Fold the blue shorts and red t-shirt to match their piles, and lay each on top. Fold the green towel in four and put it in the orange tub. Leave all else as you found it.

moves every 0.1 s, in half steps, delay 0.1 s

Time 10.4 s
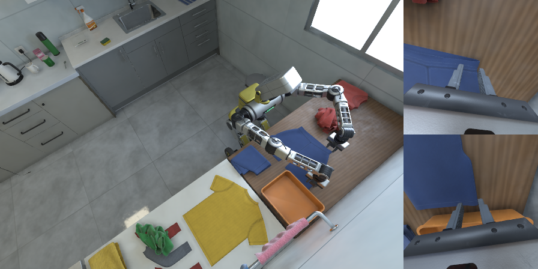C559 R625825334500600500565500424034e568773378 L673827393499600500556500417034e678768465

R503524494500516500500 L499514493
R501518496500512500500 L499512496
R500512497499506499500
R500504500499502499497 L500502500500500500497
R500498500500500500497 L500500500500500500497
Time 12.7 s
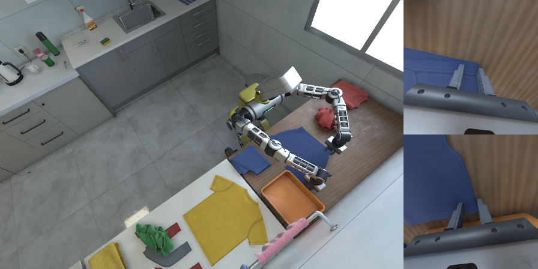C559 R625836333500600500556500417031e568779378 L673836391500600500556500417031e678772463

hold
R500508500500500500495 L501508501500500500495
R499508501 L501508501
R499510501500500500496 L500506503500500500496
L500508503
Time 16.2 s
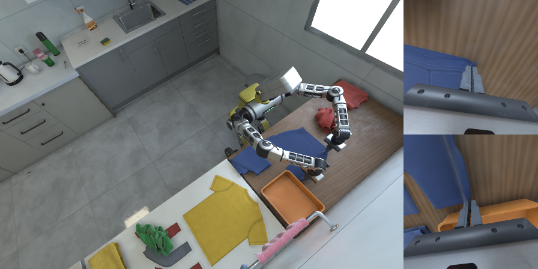C559 R619819343500600499556499417005e552764370 L671831394501600500556500417003e679770465

R479456533496500496500 L489476514494500497500
R479458533493500496500 L490474516493500496500
R477460534493500496500 L490474516494500494500
R479460533493500496500 L489476517494500494500
R480464528494500497500 L489478514493500496500
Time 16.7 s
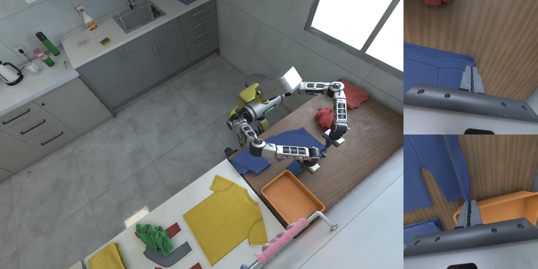C559 R613808352504600493556492417005e540754369 L668825398504600495556493417003e681767471

R482468527496500496500 L492482514494500497500
R484474521497500497500e476476507 L494484511494500497500e501486516
R489480514497500497500 L494488508
R494490508 L497494506499500499500
hold
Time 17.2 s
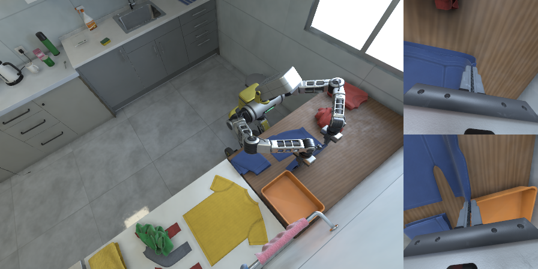C559 R608800358507599489555487418005e533748371 L666820401507599489555487418003e682764477

hold
hold
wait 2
B497500500
B488500500
B473500500
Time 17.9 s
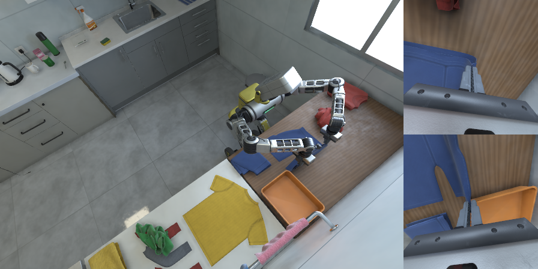C559 R608800359507599489555487418005e532748371 L666820402508599489555487418003e682764477

B459500500
R497496503497500500500 B449500499
R499498501 B445500499
B448500500
B457500500
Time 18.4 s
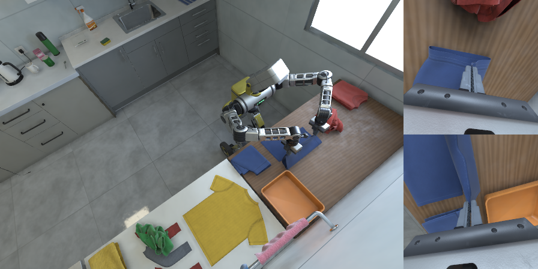C559 R595800377507599488555486418005e520748389 L653820420508599489555487418003e670764495

B471500500
B487500500
hold
hold
hold
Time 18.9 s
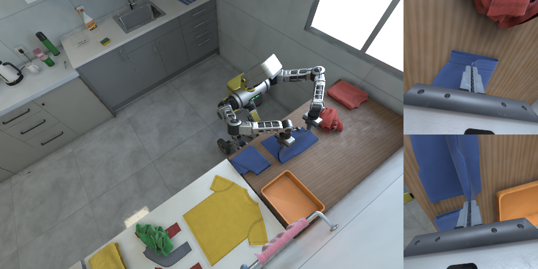C559 R588800388507599488555486418005e512748401 L646820431508599489555487418003e662764506

hold
hold
hold
R496506507497500497500 L499502501497500497500
R490512516494500497500 L497504503494500497500
R486516523493500496500 L497504506493500496500
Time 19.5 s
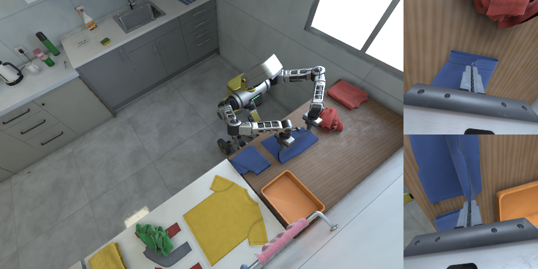C559 R588801389508599487555485418005e512748400 L646820431509599488555485418003e663764506

R483520525492500494500 L497506506492500494500
R483522528493500493500 L497506506492500494500
R482522530493500493500 L497508506490500493500
R480524531490500493500 L499508507490500493500
R479526533490498493500 L497508508490500493500
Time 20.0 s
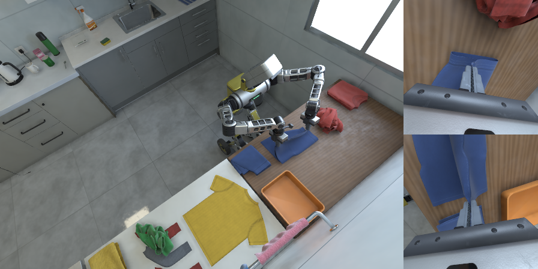C559 R584806395513597480554476419005e505747400 L645822432513597481554477419003e664765510

R480526531490498493500 L496508507489500494500
R482526530490500493500 L496508507489500494500
R482526527492500494500 L497508506490500493500
R483524525492500494500e492494503 L497508506490500493500
R486524523492500494500e496492504 L497508506490500493500
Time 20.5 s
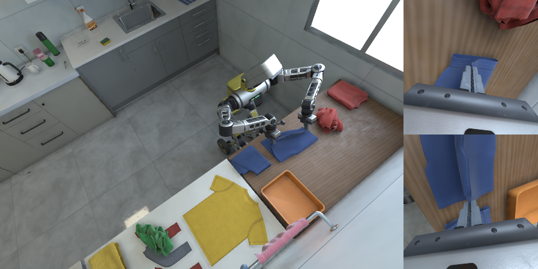C559 R578813404520594471552465422005e499748399 L644824434520593470552464422003e665766515

R486526523490500493500 L496510507492500494500
R486528523490500493500 L496512507492500494500
R487530521490500493500 L497512506490500493500
R487530521492500494500 L497510506490500493500
R486530520492500494500 L497510506490500493500
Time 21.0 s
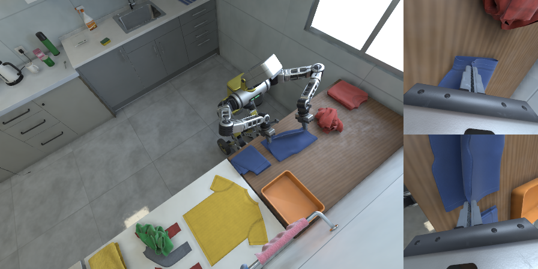C559 R574821410526589462550454426005e499747400 L643827436526589462549454426003e666768518

R487528518489500494500 L497512506490500493500
R489528517489500494500 L497512506492500494500
R490526516492500494500 L497510506492500494500
R489522514493500496500 L497508503492500494500
R492518511494500497500 L497506503493500496500
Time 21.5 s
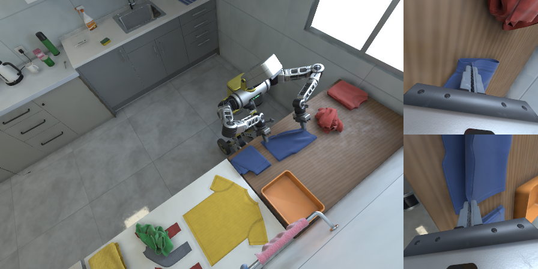C559 R571828415531584455547445431005e504749399 L642830438531584455546445430003e667770520

R494514508496500496500 L499506504e500498503
L500504503499500499500
R497502503
L500500500
hold
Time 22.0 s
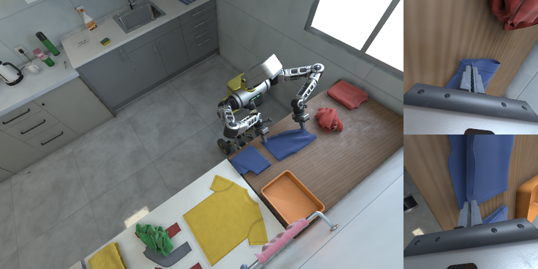C559 R570831417533582453546443432005e507751398 L642831438532582452545443432003e667771521

hold
R501498499499500501510 L500498500500500500506
R501498499499500501512 L500498500500498500514
R500498500 L500498500
R500498500500502500508 L500498500500500500507
R500496500 L499496501
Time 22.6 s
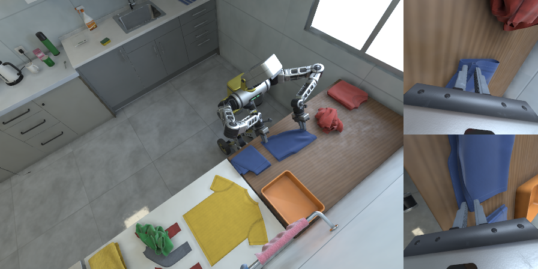C559 R570830416532582452546443432017e507751398 L642830438532582453546443432017e667770520

R500496500500500500503 L499494501499500501504
R497494503501500501500 L497492506
R494490506503500503503 L496492510500500500503
R492486506506500506500 L492490514
R487484507508500506500e476482507 L489486520
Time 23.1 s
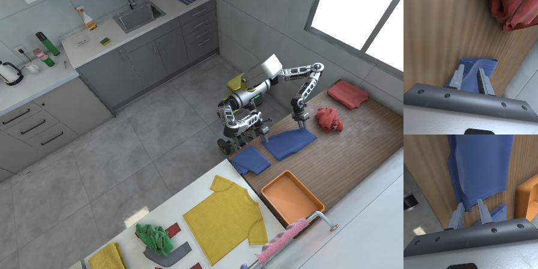C559 R569829417531583453546444431031e506750398 L641829439532582452546443432031e667770522

R486482508510500507500 L489482523
R484480510511500508505 L490482521500500500504
R489478508514500508500 L494482517
R493476507513500507500 L497480514
R499476504511500508500 L501476510501500501500
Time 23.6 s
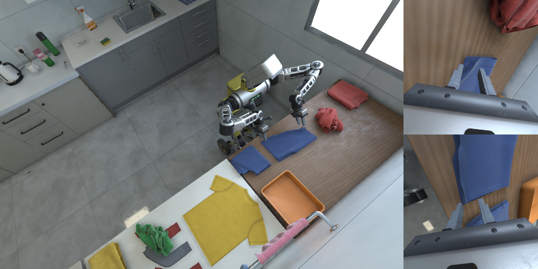C559 R566824419525589462550454426036e499746400 L639824445532582452546443432035e667769526

R504474501511500508504 L508472508506500503505
R507470499514500508500 L516470513510500507500
R511468497514500508500 L520466517511500508500
R516464499513500510500 L524462521516500510500
R517462497514500511505 L527458524520500511504
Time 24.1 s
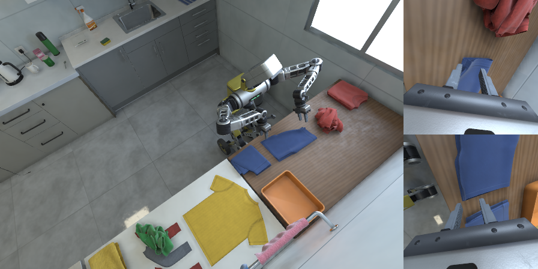C559 R567816420518595473553467422040e496745401 L641816448528586457548449429040e666767531

R521462496516500510500 L530456527523500514500
R523462494514500508500e517490506 L531456528523500517500
R524460496514500508500 L531456531523500517500
R524460496514500508503 L531456531524500516504e494482503
R521464496513500510500 L531458528523500514500
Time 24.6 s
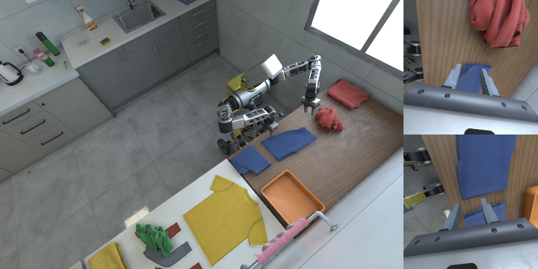C559 R572806419510598485555482419045e500743402 L648806455517595473553468421044e665764536

R520466494511500508500 L530460527523500514500
R520470494510500507500 L525464525521500513500
R518474496510502507503 L523468523518500510500
R514478497508502506500 L518474518514500508500
R510484499506500503500 L514480511510498507503
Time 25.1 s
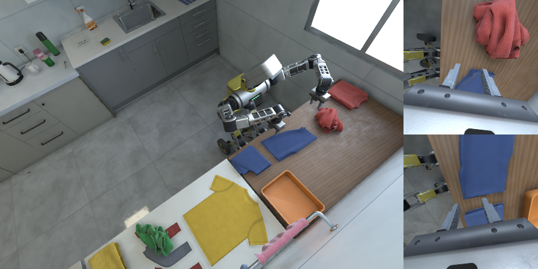C559 R578797417502600496556496417051e507742403 L656795462504600494556492417048e664760534

R504492499 L508488506
L503496503
R500498500500500500500
hold
hold
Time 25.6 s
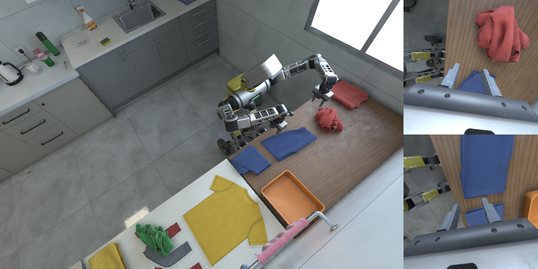C559 R579794417500600500556500417051e509742403 L659791465500600499556500417051e664759533

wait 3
R501502499 L501502499
hold
R501500499
hold
hold
B502500500
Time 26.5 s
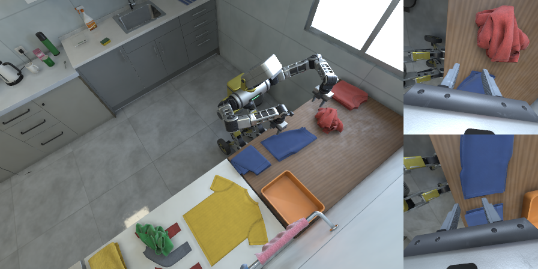C559 R580794417500600500556500417051e509742403 L659792465500600499556500417051e664759533

B510500500
L501500499 B525500500
B537500500
B540500500
B531500500
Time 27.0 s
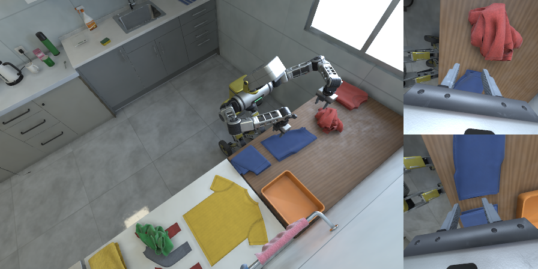C559 R585794409500600500556500417051e514742396 L664791457500600499556499417051e669759525

B515500500
hold
R497498503
hold
hold
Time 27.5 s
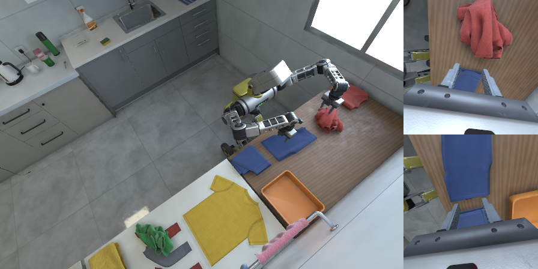C559 R589794403500600500556500417051e519742389 L669791450500600499556500417051e674759518

hold
B500500501
B500500509
B500500526
R501500501 L501500501 B500500544
B500500556
